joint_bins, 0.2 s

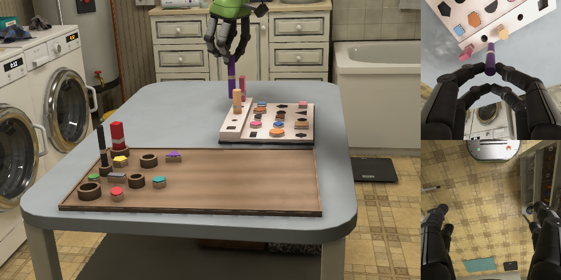R joints -29 -37 88 61 122 145 61, 388 -28 127, 0 0 -100, 0 100 0, 126, tips 18 -74 147, 18 74 147, -18 74 147, -18 -74 147. L joints 37 39 39 21 28 -108 -25, 568 605 153, 7 20 -98, -93 37 1, 11, tips 19 12 147, 18 -15 147, -18 -6 144, -18 6 143. Torso joints 788. Base. Camera -523 235 401, 87 33 -37, 34 -94 -5

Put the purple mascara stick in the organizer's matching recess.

128 128 128 128 128 128 128 255 128 128 128 128 128 128 128 128 128 128 128 128 123 129 122 127 124 135 131 0 128 128 128 128 128 128 128 128 128 128 128 128 128 128 128 128
